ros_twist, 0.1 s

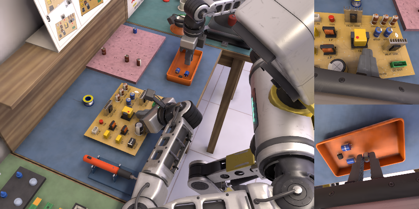R 271 -356 802, 0 0 -100, -26 -97 0, 14. L 402 -90 789, 67 -40 -63, -52 -86 0, 0. Base. Camera 292 487 1535, 7 -64 -76, -99 -14 3

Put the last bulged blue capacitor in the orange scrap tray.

right_twist: {linear: {x: -0.003, y: -0.001, z: -0.013}, angular: {x: 0.00, y: 0.00, z: 0.00}}
right_gripper: {position: 0.000}
left_twist: {linear: {x: 0.000, y: 0.000, z: 0.000}, angular: {x: 0.00, y: 0.00, z: 0.00}}
left_gripper: {position: 0.000}
cmd_vel: {linear: {x: 0.000, y: 0.000}, angular: {z: 0.00}}
